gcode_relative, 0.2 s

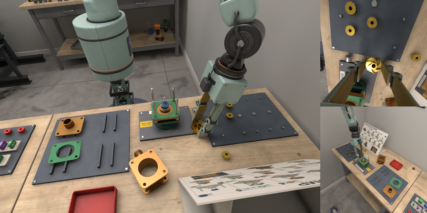R 403 -673 23, -25 0 -97, 5 -100 -1, 56. Camera 234 -1087 563, 4 70 -71, 99 -12 -7

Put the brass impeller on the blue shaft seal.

G91 G1 X0.0 Y0.0 Z31.7 A0.0 B0.0 C0.0 S46.6
